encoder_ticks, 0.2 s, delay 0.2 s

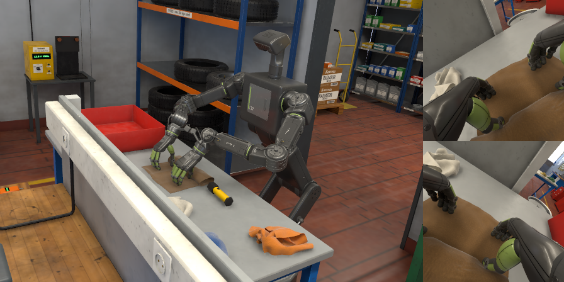R joints 58 31 -69 95 40 -69 62, 544 -72 868, -7 17 -98, 100 6 -6, 53, tips 15 13 125, 21 81 125, 4 81 125, -12 83 122, -28 84 109. L joints 57 31 -70 99 36 -74 70, 532 73 869, -5 -17 -98, -100 -5 6, 52, tips 15 -13 124, 21 -81 125, 4 -80 125, -13 -83 121, -28 -84 109. Torso joints 431. Base. Camera 1341 1493 1670, -52 -78 -36, -85 53 8
2708,2397,1262,3132,2498,1263,2752,53,15,13,125,21,81,125,4,81,125,-12,83,122,-28,84,109,2700,2399,1257,3172,2455,1207,2846,52,15,-13,124,21,-81,125,4,-80,125,-13,-83,121,-28,-84,109,431,0,0,2048

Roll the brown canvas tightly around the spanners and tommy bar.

2700,2402,1258,3146,2480,1262,2763,67,15,5,125,21,86,125,4,93,126,-12,89,121,-27,87,109,2689,2405,1255,3185,2440,1213,2856,66,15,-7,124,21,-86,125,4,-93,125,-13,-86,122,-28,-88,109,431,0,0,2048
